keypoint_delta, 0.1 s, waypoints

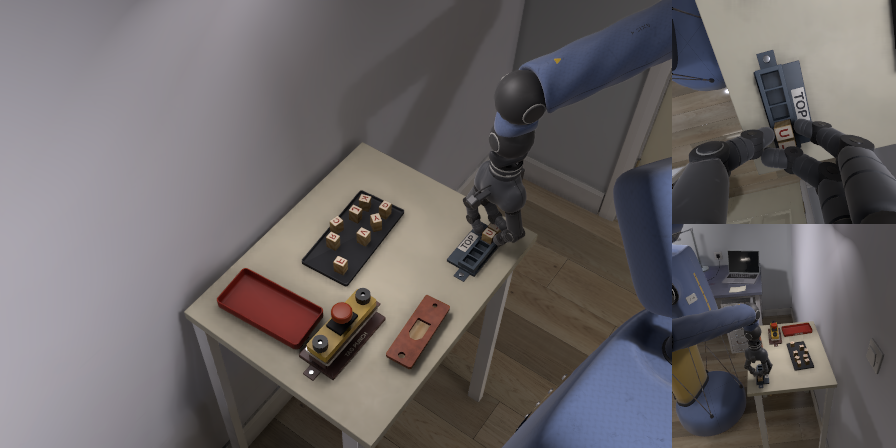R 275 1247 996, -1 100 2, -56 -2 83, 5, tips 0 -24 177, 15 22 179, -15 -15 154. Camera 1294, -2 77 63, 100 3 0

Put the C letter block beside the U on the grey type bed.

R499493500501500500500500500t500500500i500500500m500500499
